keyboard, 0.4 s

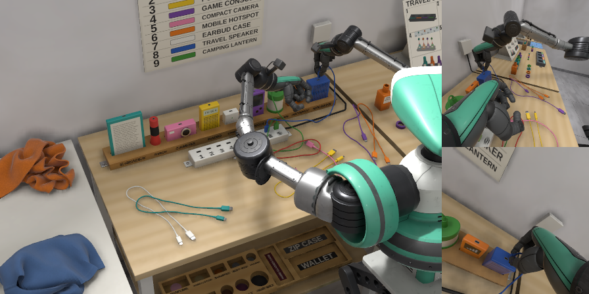R 339 1191 1693, -3 100 3, -35 -4 94, 0, tips 14 38 125, 16 55 126, 6 45 63, -10 42 56, -22 41 51. L 265 1154 1452, 57 71 -41, -59 0 -81, 10, tips 17 -29 107, 17 -65 108, 6 -43 74, -10 -40 66, -21 -39 59. Base. Camera 1324, 0 67 74, 100 -1 0

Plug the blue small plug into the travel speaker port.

R> a1 f1
